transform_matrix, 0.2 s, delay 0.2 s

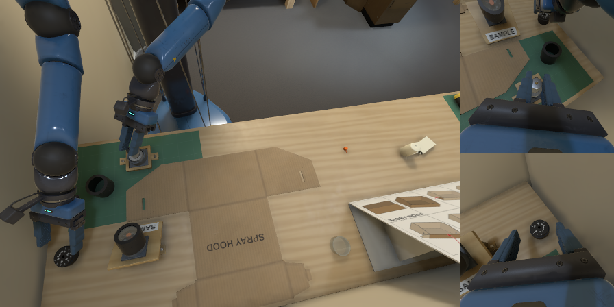R 622 -387 65, 68 -39 -61, -50 -87 0, 74. L 428 -185 87, 55 -55 -63, -70 -71 0, 22. Base. Camera 732 -11 649, -34 16 -93, 31 95 5
right matrix: 0.534 -0.497 0.684 0.622 -0.305 -0.867 -0.393 -0.387 0.789 0.001 -0.615 0.065; gripper: 0.074
left matrix: 0.445 -0.705 0.553 0.428 -0.445 -0.710 -0.546 -0.185 0.777 -0.003 -0.630 0.087; gripper: 0.022
base: 0.000 0.000 0.000

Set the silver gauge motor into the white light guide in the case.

left matrix: 0.445 -0.705 0.553 0.428 -0.445 -0.710 -0.546 -0.184 0.777 -0.003 -0.629 0.085; gripper: 0.000
